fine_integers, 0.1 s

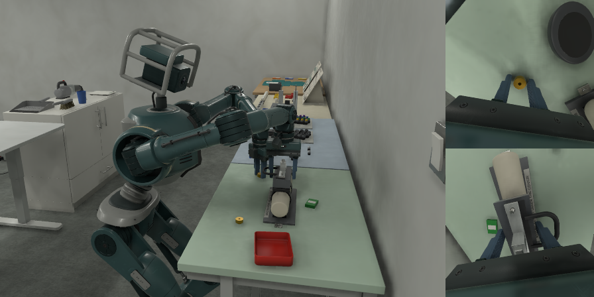R 449 11 115, 1 0 -100, -100 -4 -1, 64. L 340 260 14, 1 1 -100, 68 -74 0, 34. Base. Camera 537 -1246 598, -22 93 -30, 97 23 0
44864,1116,11451,-22598,21787,-122,6402,33974,25958,1432,-29251,-11414,-153,3354,0,0,0

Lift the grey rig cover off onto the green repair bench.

44848,1123,11464,-22599,21785,-123,5102,34068,25921,1632,-29242,-11436,-154,3854,15,8,4
